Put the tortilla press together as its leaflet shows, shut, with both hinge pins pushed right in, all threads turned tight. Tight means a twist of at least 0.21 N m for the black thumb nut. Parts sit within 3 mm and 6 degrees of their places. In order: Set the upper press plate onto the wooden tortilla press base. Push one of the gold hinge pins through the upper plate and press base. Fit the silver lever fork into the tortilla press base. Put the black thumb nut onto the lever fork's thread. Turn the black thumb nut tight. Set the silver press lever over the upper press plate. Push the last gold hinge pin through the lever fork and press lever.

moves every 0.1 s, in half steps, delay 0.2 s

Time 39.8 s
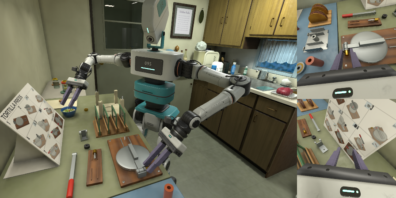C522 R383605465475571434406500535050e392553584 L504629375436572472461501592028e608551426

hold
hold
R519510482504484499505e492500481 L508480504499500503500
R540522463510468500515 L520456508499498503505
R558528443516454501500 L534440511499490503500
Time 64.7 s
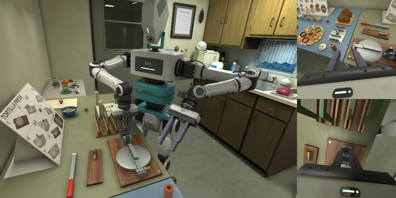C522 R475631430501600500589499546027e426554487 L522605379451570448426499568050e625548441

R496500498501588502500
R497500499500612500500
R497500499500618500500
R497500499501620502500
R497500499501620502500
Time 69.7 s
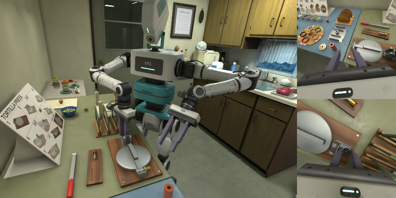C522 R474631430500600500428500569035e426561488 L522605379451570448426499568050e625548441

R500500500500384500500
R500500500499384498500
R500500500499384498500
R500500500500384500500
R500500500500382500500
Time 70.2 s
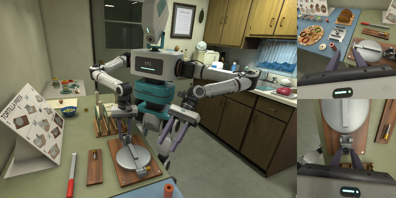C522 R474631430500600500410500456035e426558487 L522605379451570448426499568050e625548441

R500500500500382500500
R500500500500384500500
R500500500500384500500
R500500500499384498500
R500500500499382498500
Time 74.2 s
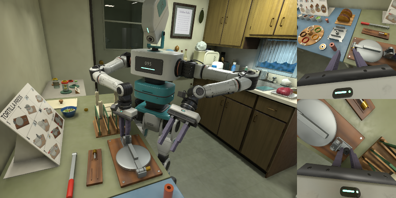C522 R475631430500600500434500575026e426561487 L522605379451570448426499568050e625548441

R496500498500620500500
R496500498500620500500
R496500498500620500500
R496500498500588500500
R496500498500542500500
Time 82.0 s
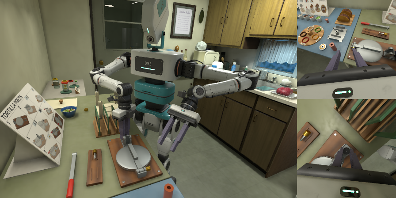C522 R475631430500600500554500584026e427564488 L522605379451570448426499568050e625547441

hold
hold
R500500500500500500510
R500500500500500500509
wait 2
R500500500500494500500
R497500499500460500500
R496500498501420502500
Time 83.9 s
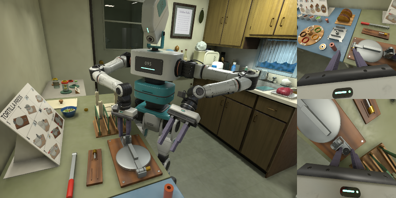C522 R474631430500600500404500527035e426559487 L522605379451570448426499568050e625547441

R500500500500396500500
R500500500500398500500
R500500500499398498500
R500500500499402498465
R498500501500436500500
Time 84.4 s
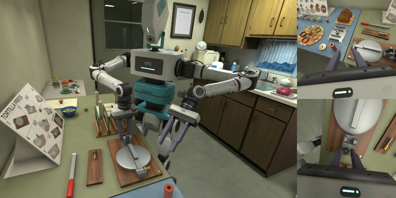C522 R474631430500600500418500442035e426558487 L522605379451570448426499568050e625547441

R500500500500476500500
hold
R498500497498506501500
R498500497498538501500
R498500497500576500500
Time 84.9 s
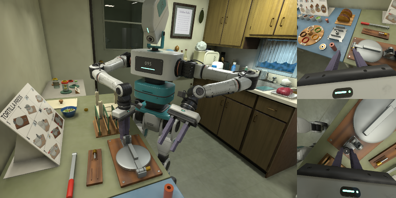C522 R474631430500600501445501416026e426557487 L522605379451570448426499568050e625547441

R498500497500594500500
R498500497500598500500
R497500495500600500500
R497500495500600500500
R497500495500600500500
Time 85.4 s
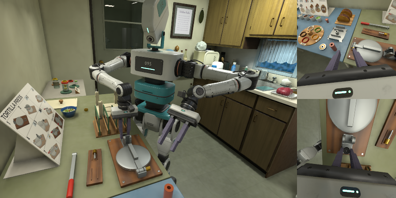C522 R475631430500600500404500473026e426558487 L522605379451570448426499568050e625547441

R497500495500600500500
R495500496501600502500
R495500496501598502500
R494500495499590503500
R494500495499578503500
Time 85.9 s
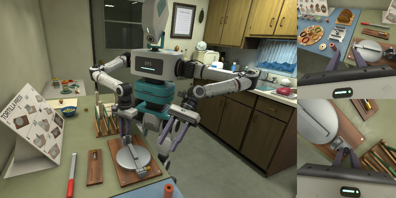C522 R475631430501600500425500567026e426560487 L522605379451570448426499568050e625547441

R493500497501574502500
R493500497501572502500
R493500497501572502500
R493500497499570503500
R493500497499548503500
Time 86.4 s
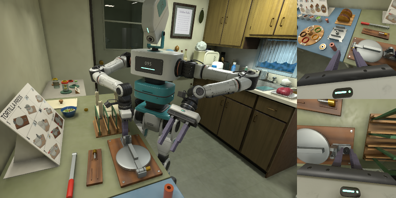C522 R475631430501600500483500599027e426562488 L522605379451570448426499568050e625547441

hold
R496500498500508500500
hold
hold
R498500497500520500500
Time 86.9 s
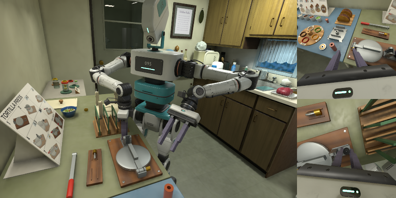C522 R474631430500600500504500600027e426562488 L522605379451570448426499568050e625547441

R498500497500538500500
R499500498498544501500
R501500497498542501500
R501500497500526500500
R501500497500510500500
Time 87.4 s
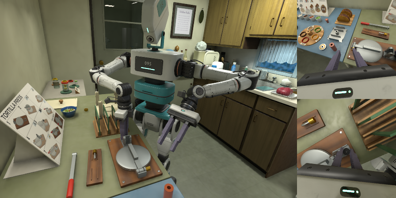C522 R474631430500600500531500595027e426563488 L522605379451570448426499568050e625547441

hold
hold
hold
R501500497500504500510
hold
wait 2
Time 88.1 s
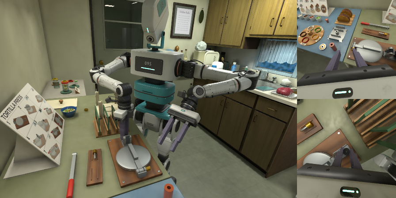C522 R474631430500600501535500594027e427563488 L522605379451570448426499568050e625547441

hold
hold
R500500500
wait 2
R500472500
R498446497498496501500
R486442480495486503500
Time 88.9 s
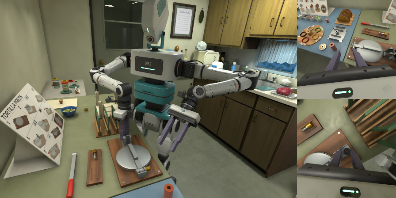C522 R474631430500600501536500593037e427562488 L522605379451570448426499568050e625547441

R473454460493474507500
R454476430486454515500
R437496405479436519500
R429504396476428521500
R423506398474428523500
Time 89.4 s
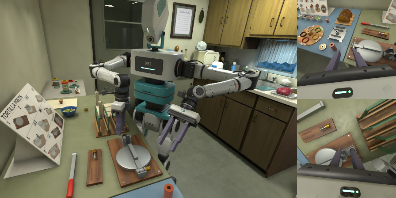C522 R468619421494600493515508599037e427555486 L522605379451570448426499568050e625547441

R420508405476428521500
R416510412477426523500
R414510421477426523500
R417510428476426521500
R427512439476428521500
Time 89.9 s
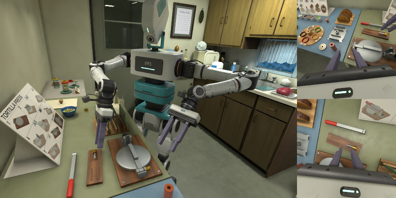C522 R447621395489594467447523582037e426554487 L522605379451570448426499568050e625547441

R439510450474428523500
R457510462473428524500
R471508472473430524500
R483508482471432522500
R492506488473438521500
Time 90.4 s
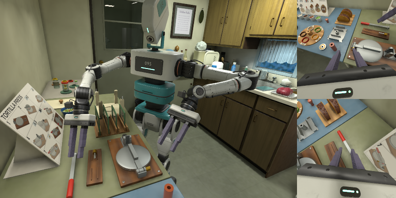C522 R429624379504581441403517517037e418562493 L522605379451570448426499568050e625547441

R495504493478452517500
R499502496485466513500
R501502497493482507500
hold
hold
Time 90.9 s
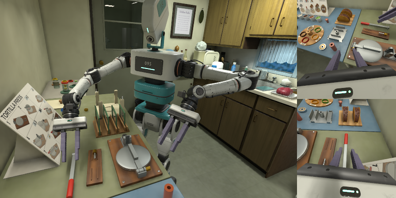C522 R427625376521571433405500470037e416568496 L522605379451570448426499568050e625547441

R500500500
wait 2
R504516495
R508532490
R507538488
R507534488
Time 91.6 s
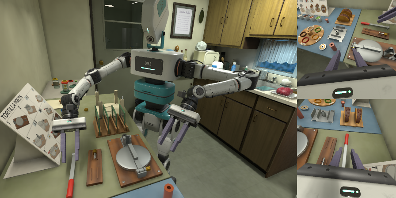C522 R428627376522571433405500469037e419570495 L522605379451570448426499568050e625547441

R504528488
R502522489
R501516494
hold
R500500500
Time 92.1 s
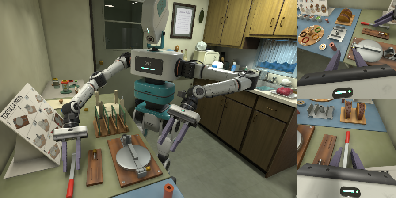C522 R429635373522571433405500469037e426572491 L522605379451570448426499568050e625547441

R500500500500500500464
hold
hold
hold
hold
hold
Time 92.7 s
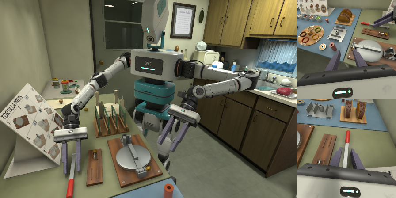C522 R429636372522571433405500469020e427572490 L522605379451570448426499568050e625547441

hold
hold
R500476500
R506456501
R522448507
R545454515500498500500
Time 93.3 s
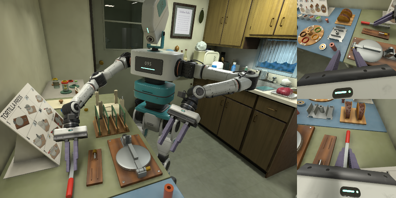C522 R429631373522571433405500469015e424570491 L522605379451570448426499568050e625547441

R573460525500496500500
R596466531499496498500
R607470536499496498500
R610468536502494499500
R610470536502494499500
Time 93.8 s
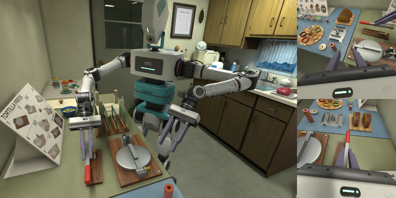C522 R447622378522570433405499468015e416566496 L522605379451570448426499568050e625547441

R611470535501494497500
R610470536
R604470535500496500500
R591480530500494500500
R571492522
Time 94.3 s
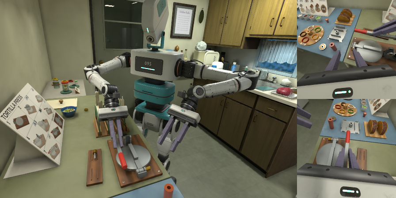C522 R477613388525571434407500464015e416561495 L522605379451570448426499568050e625547441

R543510514
R519524506
R504520502
hold
hold
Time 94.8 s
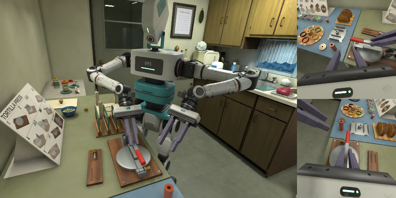C522 R490615392527571435408500462015e421563491 L522605379451570448426499568050e625547441

hold
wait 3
R500504500
R501508502499498498500
R501510502
R498510501
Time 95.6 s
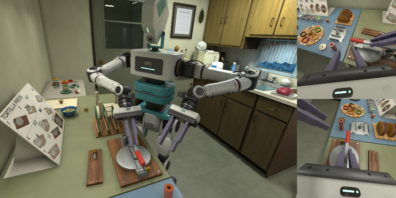C522 R490616392528570435408500461015e421564492 L522605379451570448426499568050e625547441

R498510501
R500510500
R500510500
R500510500
R499508498
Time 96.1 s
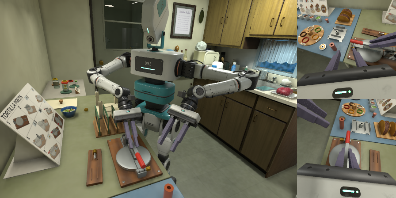C522 R490619393528571435408500461016e421565492 L522605379451570448426499568050e625547441

R498508501
R498510501
R500510500
R499510498
R500508500
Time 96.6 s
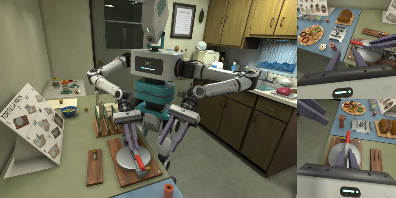C522 R490622393528570435408500461015e421567492 L522605379451570448426499568050e625547441

R500506500
hold
R498504501500500500500
hold
hold
R500500500500500500500
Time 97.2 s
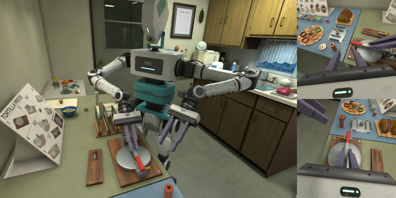C522 R490623393528570434408500461015e421568493 L522605379451570448426499568050e625547441

hold
hold
hold
hold
hold
hold
hold
R500500500500500500517
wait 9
R500476500
R495452503503500501503
